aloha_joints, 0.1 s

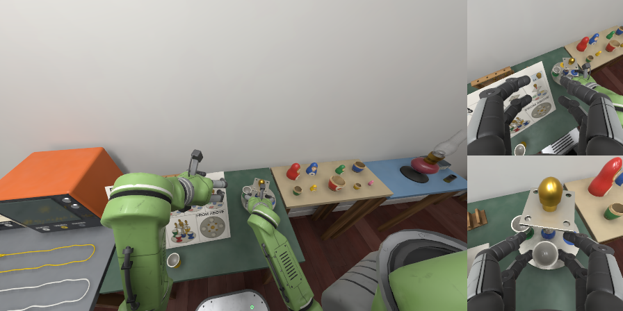R joints -17 -41 44 114 4 -94 149, 464 -181 891, 68 -20 -71, -28 -96 0, 58, tips 18 -37 147, 18 37 147, -18 26 150, -18 -26 150. L joints -31 -43 93 106 57 -145 148, 401 11 1139, 61 -35 -71, -50 -87 0, 46, tips 18 31 146, 18 -32 146, -18 -31 147, -18 31 146. Torso joints 670. Base. Camera 113 -13 1522, 72 -11 -69, -16 -99 0
[-0.533, -0.749, 1.621, 1.856, 0.997, -2.528, 2.580, 0.37, 0.018, 0.031, 0.146, 0.018, -0.032, 0.146, -0.018, -0.031, 0.147, -0.018, 0.031, 0.146, -0.305, -0.713, 0.766, 1.986, 0.076, -1.635, 2.596, 0.46, 0.018, -0.037, 0.147, 0.018, 0.037, 0.147, -0.018, 0.026, 0.150, -0.018, -0.026, 0.150, 0.670, 0.000, 0.000, 0.000]

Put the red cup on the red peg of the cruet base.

[-0.533, -0.749, 1.621, 1.856, 0.997, -2.528, 2.580, 0.37, 0.018, 0.031, 0.146, 0.018, -0.032, 0.146, -0.018, -0.031, 0.147, -0.018, 0.031, 0.146, -0.317, -0.707, 0.766, 1.975, 0.063, -1.646, 2.614, 0.46, 0.018, -0.038, 0.147, 0.018, 0.038, 0.147, -0.018, 0.015, 0.148, -0.018, -0.015, 0.148, 0.670, 0.000, 0.000, 0.000]
